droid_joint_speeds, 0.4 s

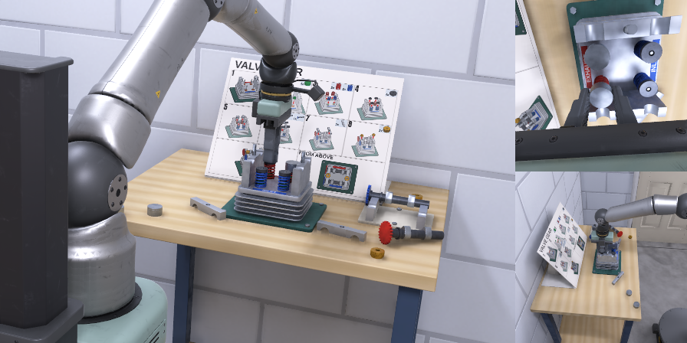R joints 5 46 -7 69 5 65 78, 674 -95 116, 0 0 -100, -100 0 0, 29. Torso joints 518. Camera -808 -461 545, 92 24 -29, 28 -96 8

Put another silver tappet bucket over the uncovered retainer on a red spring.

[0.00, 0.03, 0.00, 0.02, 0.00, -0.05, 0.00, 1.00, 0.000]
